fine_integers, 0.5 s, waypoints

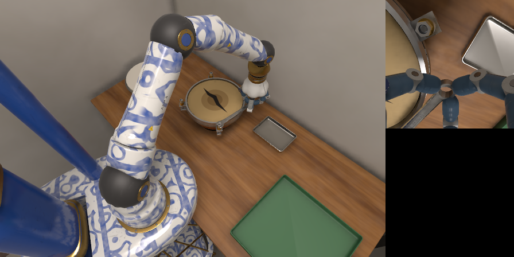R 542 231 907, 2 1 -100, 32 -95 0, 14, tips 0 -19 132, 12 5 131, -11 8 131. Base. Camera 172 -254 1642, 14 54 -83, 93 -35 -7
54184,23088,90653,-30946,-5156,-315,1435,0,-1907,13221,1192,492,13132,-1121,762,13115,0,0,0

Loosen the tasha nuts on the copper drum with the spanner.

51473,28971,90669,-29092,-11480,-336,10,0,-12,11620,196,-614,12221,-618,-749,12213,4,2,0
